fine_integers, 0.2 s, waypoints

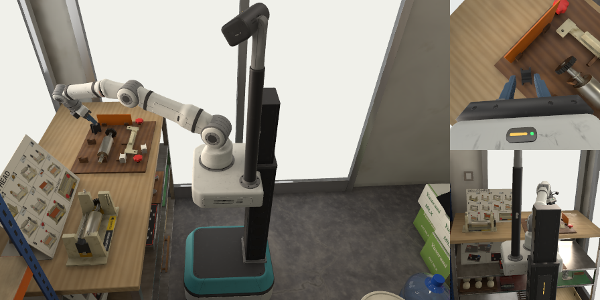R 700 -313 91, -32 -33 -89, -74 67 2, 38. Base. Camera 84 1231 1099, -4 -78 -62, -100 4 1
70049,-31323,9078,10950,-24543,2474,3846,0,0,0

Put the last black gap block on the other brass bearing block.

70122,-31422,8899,10971,-24518,2581,3846,-3,-4,-5
